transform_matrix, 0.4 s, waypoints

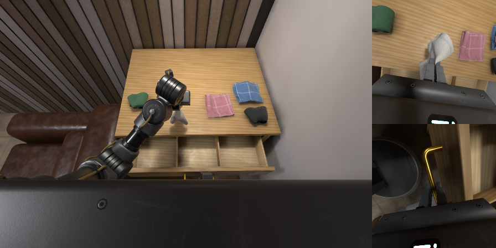R 240 -74 740, 32 14 -94, 95 -2 32, 12. L 526 34 996, 41 -5 -91, -3 -100 4, 2. Base. Head 0 62. Camera 115 -1 1578, 47 0 -88, 0 -100 0
right matrix: -0.028 0.948 0.317 0.240 0.989 -0.019 0.144 -0.074 0.143 0.317 -0.937 0.740; gripper: 0.012
left matrix: 0.914 -0.027 0.406 0.526 -0.008 -0.999 -0.050 0.034 0.406 0.043 -0.913 0.996; gripper: 0.002
base: 0.000 0.000 0.000
head: 0.000 1.082

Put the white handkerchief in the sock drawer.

right matrix: -0.013 0.959 0.284 0.226 0.987 -0.034 0.159 -0.071 0.162 0.283 -0.945 0.739; gripper: 0.001
left matrix: 0.913 -0.027 0.406 0.526 -0.007 -0.999 -0.051 0.035 0.407 0.043 -0.912 0.996; gripper: 0.000
base: 0.000 0.000 0.001
head: 0.000 1.072
